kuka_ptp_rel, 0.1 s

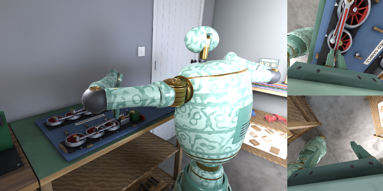R joints 106 135 -77 131 144 -130 -121, 169 -530 132, 2 -2 -100, -27 -96 1, 98. L joints 106 74 -92 128 -123 111 -64, 397 318 82, 0 0 -100, 99 15 0, 9. Torso joints 258. Base. Camera -324 817 508, 67 -66 -33, -70 -72 1

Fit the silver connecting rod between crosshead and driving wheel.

L: PTP_REL {A1 -0.38, A2 0.00, A3 -0.12, A4 0.04, A5 -0.15, A6 -0.45, A7 0.26}
L: GRIP(0.0)
